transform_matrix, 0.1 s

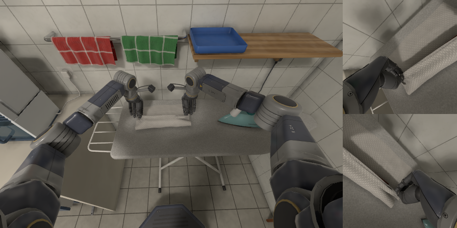R 584 -119 924, -45 -3 -89, 89 7 -46, 0, tips 14 46 121, 21 51 125, 4 52 125, -12 47 122, -28 49 110. L 582 134 923, -46 3 -89, -89 6 46, 0, tips 18 -48 121, 20 -59 127, 4 -48 123, -13 -47 122, -28 -50 109. Base. Camera 112 -5 1494, 64 -4 -77, -7 -100 0
right matrix: -0.072 0.888 -0.454 0.584 0.997 0.066 -0.030 -0.119 0.004 -0.455 -0.890 0.924; gripper: 0.000; thumb: 0.014 0.046 0.121; index: 0.021 0.051 0.125; middle: 0.004 0.052 0.125; ring: -0.012 0.047 0.122; little: -0.028 0.049 0.110
left matrix: -0.067 -0.888 -0.455 0.582 -0.998 0.060 0.031 0.134 0.000 0.456 -0.890 0.923; gripper: 0.000; thumb: 0.018 -0.048 0.121; index: 0.020 -0.059 0.127; middle: 0.004 -0.048 0.123; ring: -0.013 -0.047 0.122; little: -0.028 -0.050 0.109
base: 0.000 0.000 0.000

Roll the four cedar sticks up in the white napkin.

right matrix: -0.072 0.888 -0.454 0.586 0.997 0.064 -0.032 -0.119 0.001 -0.455 -0.891 0.919; thumb: 0.019 0.070 0.108; index: 0.019 0.033 0.116; middle: 0.004 0.043 0.121; little: -0.028 0.050 0.110
left matrix: -0.066 -0.888 -0.455 0.585 -0.998 0.057 0.033 0.135 -0.003 0.456 -0.890 0.918; thumb: 0.019 -0.071 0.107; index: 0.020 -0.033 0.116; middle: 0.005 -0.043 0.121; little: -0.028 -0.049 0.109
